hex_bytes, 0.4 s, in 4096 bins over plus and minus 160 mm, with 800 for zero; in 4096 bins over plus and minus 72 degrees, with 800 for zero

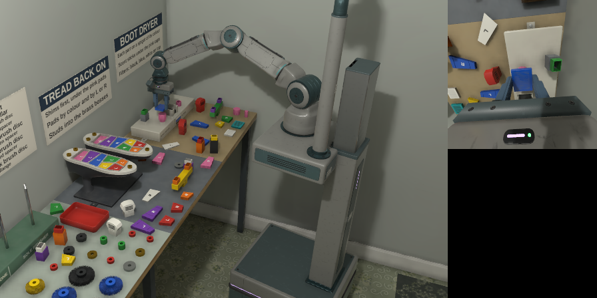R -259 1042 2072, 0 100 -1, -94 0 35, 41. Base. Camera 1174, 2 52 85, 100 -3 0

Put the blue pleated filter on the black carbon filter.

4317F47E1800800800AC1800800800
